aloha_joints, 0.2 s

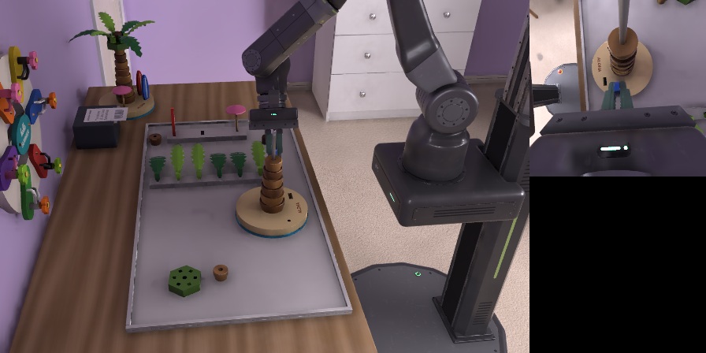R joints 8 36 99 37 55 58, 454 4 120, 0 50 -87, 100 0 0, 7. Torso joints 436. Base. Camera 625 1091 838, -11 -81 -57, -99 12 2
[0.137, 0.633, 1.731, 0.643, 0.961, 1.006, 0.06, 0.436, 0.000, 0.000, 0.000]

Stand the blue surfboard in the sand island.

[0.100, 0.615, 1.829, 0.693, 0.888, 0.968, 0.00, 0.436, 0.000, 0.000, 0.000]
